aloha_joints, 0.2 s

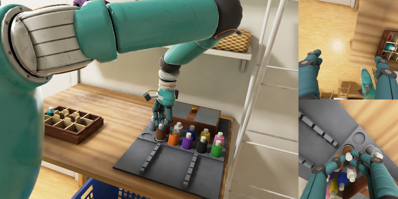R joints 102 79 -113 101 99 -53 -3, 464 -355 79, 2 2 -100, 76 64 3, 8, tips 0 -14 145, 12 14 146, -12 9 146. L joints 119 86 -110 111 -75 71 -48, 442 327 209, 0 0 -100, 0 -100 0, 126, tips 0 75 145, 12 -74 147, -12 -74 147. Torso joints 458. Base. Camera -318 -494 498, 90 22 -38, 27 -96 8
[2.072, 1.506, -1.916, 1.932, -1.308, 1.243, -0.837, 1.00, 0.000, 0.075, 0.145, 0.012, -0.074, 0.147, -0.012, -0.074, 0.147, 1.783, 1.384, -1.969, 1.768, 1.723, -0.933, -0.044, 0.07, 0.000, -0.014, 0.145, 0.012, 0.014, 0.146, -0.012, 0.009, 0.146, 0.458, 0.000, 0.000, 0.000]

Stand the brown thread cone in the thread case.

[2.065, 1.502, -1.919, 1.929, -1.308, 1.239, -0.838, 1.00, 0.000, 0.075, 0.145, 0.012, -0.074, 0.147, -0.012, -0.074, 0.147, 1.862, 1.412, -1.977, 1.799, 1.761, -0.994, -0.046, 0.00, 0.000, -0.010, 0.143, 0.012, 0.010, 0.145, -0.012, 0.006, 0.145, 0.459, 0.000, 0.000, 0.000]
